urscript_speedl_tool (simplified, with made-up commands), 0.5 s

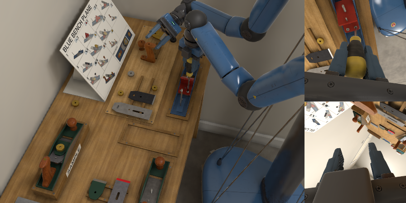R 3 1099 1144, -68 25 -69, 64 66 -39, 50. L 145 1086 996, 0 100 0, 74 0 -67, 30. Base. Camera 1269, 0 80 60, 100 0 0

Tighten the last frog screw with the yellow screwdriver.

right: speedl(in_tool([0.000, 0.000, 0.000, 0.00, 0.00, 0.00]), a=5)
right: rq_move(121)
left: speedl(in_tool([0.001, -0.001, 0.013, -0.01, 0.00, 0.33]), a=5)
left: rq_move(252)
set_base([0.000, 0.000, 0.000])
